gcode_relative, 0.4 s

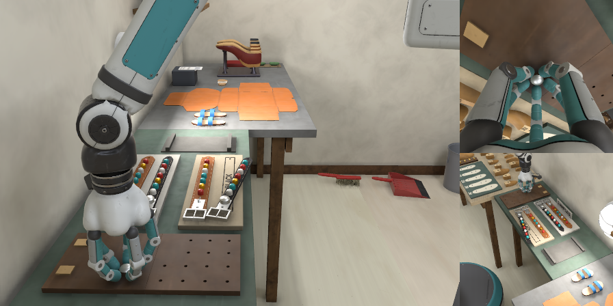R 519 420 15, 0 0 -100, -98 -20 0, 24, tips 0 -19 147, 19 -6 147, 12 16 147, -12 17 147, -19 -6 147. Base. Camera 134 798 437, 41 -82 -40, -90 -44 -1

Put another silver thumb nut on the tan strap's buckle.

G91 G1 X0.0 Y0.0 Z0.0 A0.0 B0.0 C0.0 S4.3
M100 (thumb) 0.0 3.2 0.0
M100 (index) -4.1 1.7 0.1
M100 (middle) -0.8 -1.6 0.1
M100 (ring) 3.1 -4.0 0.2
M100 (little) 5.6 1.7 -0.6
